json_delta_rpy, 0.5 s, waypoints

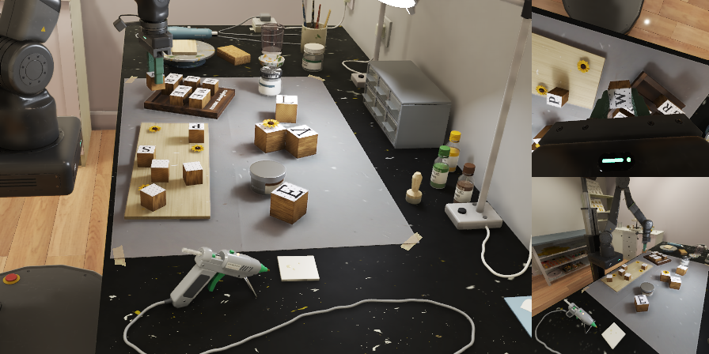R 357 221 117, 0 -1 -100, -35 94 -1, 37. Base. Camera 371 -1443 764, 15 86 -49, 99 -15 5

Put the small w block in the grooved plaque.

{"arm": {"position": {"x": 9.5, "y": 72.5, "z": -16.2}, "rotation": {"roll": 0.4, "pitch": 0.2, "yaw": 46.1}, "grip": 0.25}, "base": {"forward": -0.2, "left": 0.2, "turn_left": 0.0}}
